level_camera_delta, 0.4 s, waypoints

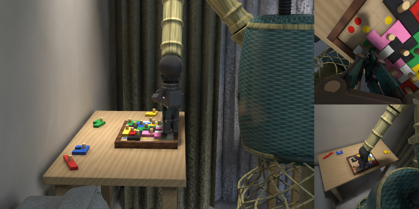R 49 451 1597, 0 100 0, -40 0 91, 6. Camera 502, 0 22 98, 100 0 0

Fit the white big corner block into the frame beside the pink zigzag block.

R500500500500500500515
